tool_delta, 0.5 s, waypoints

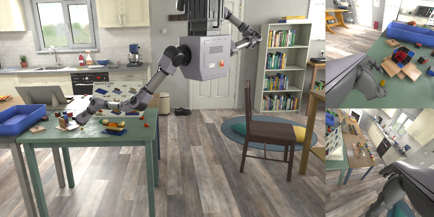R 359 103 1952, 0 100 0, -63 0 78, 96, tips 15 -12 123, 26 105 124, 5 106 125, -16 106 122, -40 102 103. L -590 606 1586, -23 77 59, 84 -15 52, 24, tips 15 -20 124, 23 -73 126, 5 -43 74, -11 -40 66, -27 -38 59. Base. Camera 668, -1 31 95, 100 3 0

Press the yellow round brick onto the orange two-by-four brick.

R500500500 L501489517497498503501t501501500i501500500m500500500r500500500l500500500 B500500500
